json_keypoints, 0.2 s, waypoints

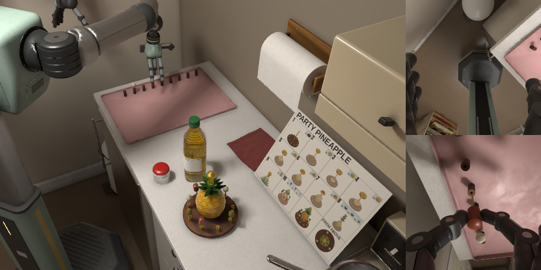R 653 -196 104, -8 9 -99, -74 -67 0, 12, tips 0 -15 145, 23 89 140, 0 15 146, -23 89 140. L 570 126 308, 0 0 -100, 0 -100 0, 126, tips 0 76 145, 23 -74 147, 0 -74 147, -23 -74 147. Base. Camera -685 -962 1113, 68 26 -68, 36 -93 0
{"right": {"points": [662.1, -206.7, 222.8, 664.6, -185.3, 103.7, 641.1, -206.6, 103.6], "thumb": [0.0, -14.6, 144.7], "index": [23.0, 89.0, 139.7], "middle": [0.0, 14.8, 146.3], "ring": [-23.0, 88.9, 139.8]}, "left": {"points": [570.6, 125.6, 428.2, 570.4, 52.6, 308.2, 570.4, 198.7, 308.3], "thumb": [0.0, 75.7, 144.9], "index": [23.0, -74.1, 146.5], "middle": [0.0, -74.1, 146.5], "ring": [-23.0, -74.1, 146.5]}, "base": [0.0, 0.0, 0.000]}

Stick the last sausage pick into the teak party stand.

{"right": {"points": [644.4, -231.3, 242.9, 642.9, -213.7, 123.8, 627.7, -226.8, 123.8], "thumb": [0.0, -3.0, 139.6], "index": [23.0, 84.4, 142.1], "middle": [0.0, -5.0, 137.4], "ring": [-23.0, 85.3, 142.2]}, "left": {"points": [570.3, 125.9, 428.6, 570.0, 53.0, 308.6, 570.0, 199.1, 308.6]}}
